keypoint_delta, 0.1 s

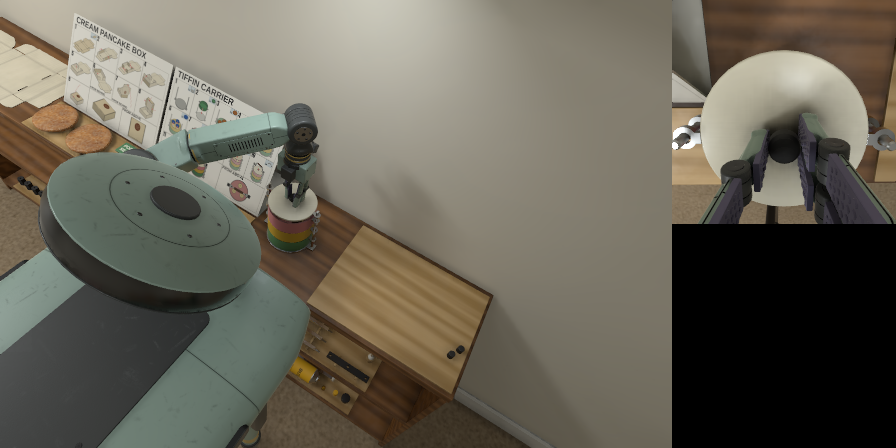R 11 852 730, 0 100 0, 85 0 -52, 22. Base. Camera 1037, 12 79 60, 99 -15 0

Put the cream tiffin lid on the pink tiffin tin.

R500512500507500496493500504 B500500500
